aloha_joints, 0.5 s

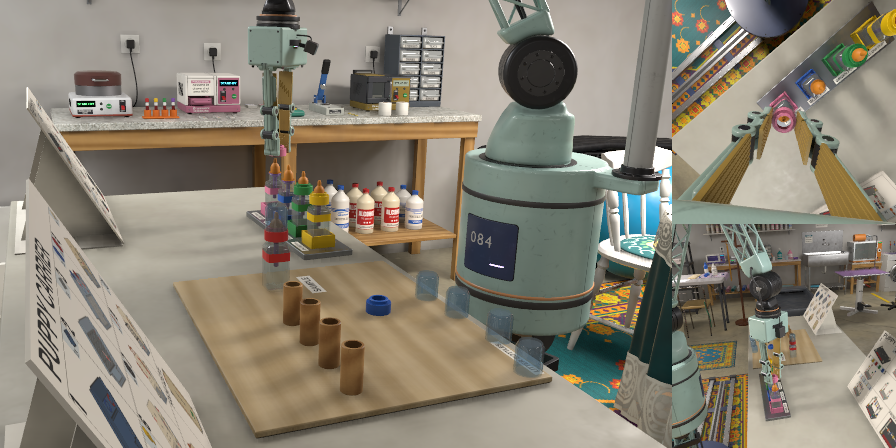R joints 49 23 133 0 24 -164, 372 -399 173, 0 0 -100, 91 42 0, 37. Torso joints 154. Base. Camera 1316 834 418, -65 -71 -26, -75 67 3
[0.863, 0.402, 2.322, 0.003, 0.422, -2.865, 0.21, 0.154, 0.000, 0.000, 0.000]

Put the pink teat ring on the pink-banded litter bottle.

[0.865, 0.453, 2.337, -0.002, 0.345, -2.862, 0.19, 0.154, 0.000, 0.000, 0.000]
